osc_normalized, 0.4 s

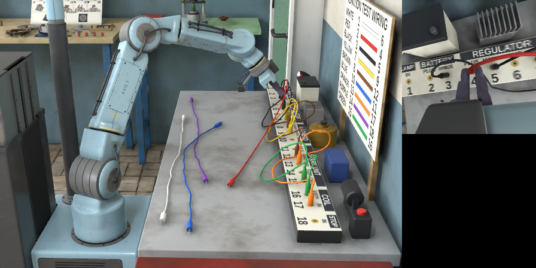R 583 336 74, 66 -1 -75, -1 -100 0, 10. Base. Camera 412 -1302 597, -5 92 -38, 100 4 -1

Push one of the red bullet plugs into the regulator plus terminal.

[0.004, 0.008, -0.064, 0.000, 0.000, 0.000, 1.00, 0.000, 0.000, 0.000]
